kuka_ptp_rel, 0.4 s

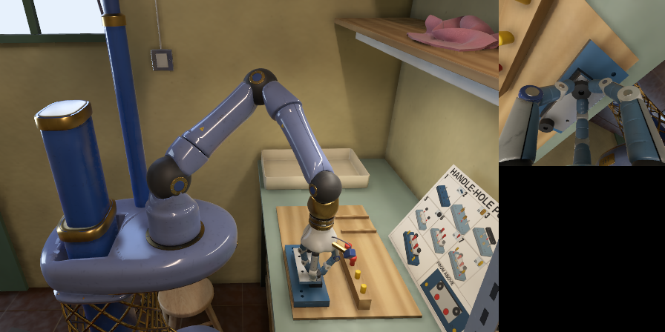R joints -36 52 -67 120 61 55 105, 430 -113 74, -2 -1 -100, -99 -13 2, 21, tips 0 -20 146, 16 9 146, -14 9 145. Torso joints 520. Base. Camera 229 -823 744, 4 89 -45, 100 -5 -1

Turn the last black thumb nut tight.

PTP_REL {A1 -1.99, A2 4.63, A3 -4.13, A4 -0.13, A5 4.26, A6 4.42, A7 29.91}
GRIP(23.9)
SET_thumb({thumb_x 0.0, thumb_y -12.9, thumb_z 5.1})
SET_index({index_x 16.1, index_y 8.9, index_z 7.7})
SET_middle({middle_x -14.1, middle_y 11.3, middle_z 7.9})
